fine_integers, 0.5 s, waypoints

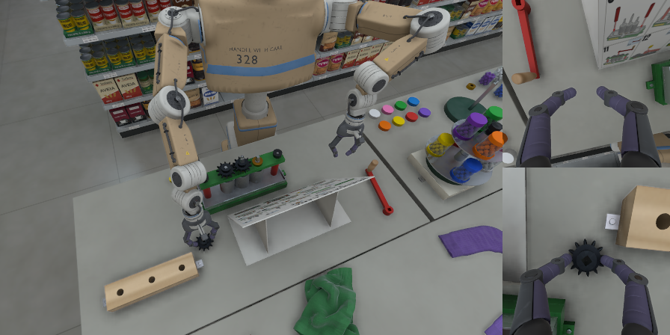R 574 -303 28, 24 6 -97, 25 -97 0, 45, tips 0 -31 146, 0 30 146. L 386 249 146, 19 -1 -98, -4 -100 0, 31, tips 0 24 146, 0 -23 146. Base. Camera 885 -230 944, -52 14 -84, 20 98 3
57388,-30284,2788,-30634,-3949,-3800,4456,0,-3073,14610,0,3043,14645,38606,24874,14638,31179,-636,3003,3101,0,2423,14590,0,-2338,14608,0,0,0

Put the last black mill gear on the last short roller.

57293,-30284,2786,-30627,-3944,-3799,2248,0,-1873,14610,0,1848,14648,38597,24880,14643,31185,-638,3006,3138,0,2449,14597,0,-2374,14617,1,7,3
